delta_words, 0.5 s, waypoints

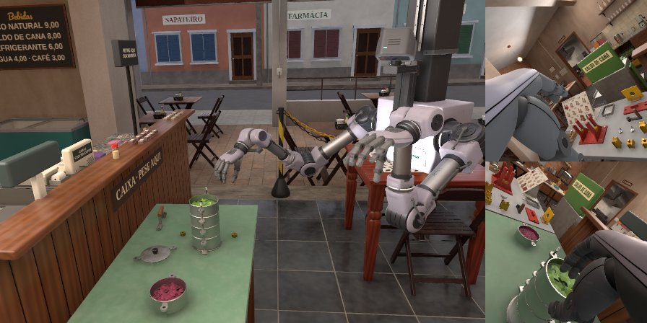R -77 543 1396, -20 96 -20, -65 -29 -70, 43, tips 15 18 125, 23 76 126, 5 75 125, -13 76 122, -34 76 109. L 296 302 825, -49 82 -29, 74 57 37, 96, tips 15 12 123, 26 -105 124, 5 -106 125, -16 -106 122, -40 -102 103. Base. Camera 1601, -1 31 95, 100 3 0

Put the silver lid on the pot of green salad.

R left 2 up 1 away 2 tipaway 0 close 1t500500500i500500500m500500500r500501500l500500500 L left 1 away 1 B548412568
